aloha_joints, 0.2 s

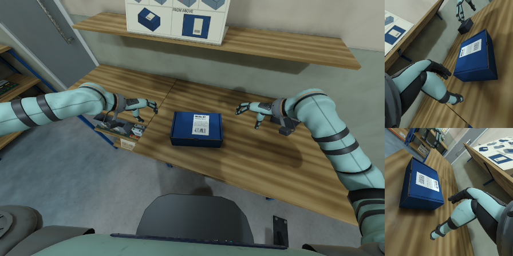R joints 27 50 -11 120 92 -84 16, 463 -195 952, 11 13 -98, 63 76 17, 81, tips 13 -9 104, 17 85 106, 3 87 106. L joints 54 83 -56 121 92 -37 11, 462 207 951, 11 -14 -98, -63 75 -18, 53, tips 13 -7 105, 18 -72 106, 4 -72 105. Torso joints 249. Base. Head 3 49. Camera 131 5 1363, 56 4 -83, 6 -100 -1
[0.934, 1.447, -0.979, 2.112, 1.599, -0.653, 0.200, 0.65, 0.013, -0.007, 0.105, 0.018, -0.072, 0.106, 0.004, -0.072, 0.105, 0.476, 0.865, -0.187, 2.093, 1.604, -1.468, 0.282, 1.00, 0.013, -0.009, 0.104, 0.017, 0.085, 0.106, 0.003, 0.087, 0.106, 0.249, 0.000, 0.000, 0.000, 0.056, 0.855]

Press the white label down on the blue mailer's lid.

done
